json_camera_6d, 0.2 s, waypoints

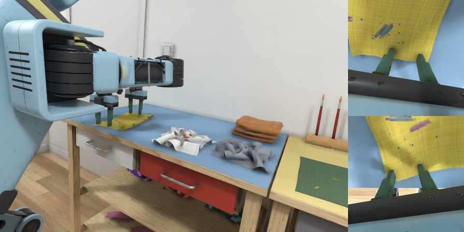R -301 28 901, -8 97 23, 94 15 -29, 46. L -213 -24 1149, -9 97 22, -94 -16 30, 46. Base. Camera 1058, 9 -97 -23
{"right": {"position": [-0.301, 0.028, 0.901], "rotation": [0.320, -0.191, 0.928, 0.944, 0.151, -0.294], "gripper": 0.046}, "left": {"position": [-0.213, -0.024, 1.149], "rotation": [-0.323, 0.185, -0.928, -0.942, -0.156, 0.297], "gripper": 0.046}, "base": [0.000, 0.000, 0.000]}

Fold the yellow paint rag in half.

{"right": {"position": [-0.310, 0.027, 0.907], "rotation": [0.416, -0.170, 0.893, 0.905, 0.173, -0.389], "gripper": 0.046}, "left": {"position": [-0.193, -0.021, 1.145], "rotation": [-0.416, 0.174, -0.893, -0.905, -0.175, 0.387], "gripper": 0.046}, "base": [0.000, 0.000, 0.000]}
